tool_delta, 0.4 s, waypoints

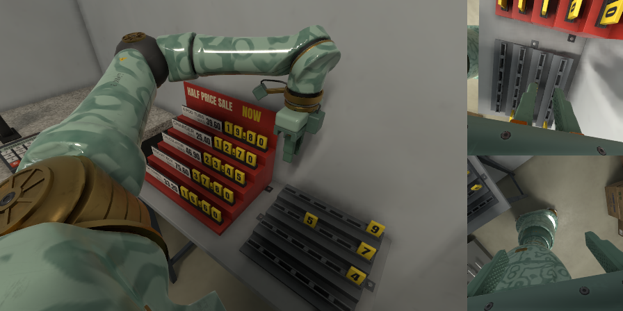R 286 126 -78, 0 100 0, 56 0 -83, 110. L 131 314 407, 2 100 4, 63 -4 78, 24. Base. Head 56 38. Camera 553, 0 62 78, 100 0 0

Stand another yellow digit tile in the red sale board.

R500500500 L460477499505500500500 B500500500 E500500
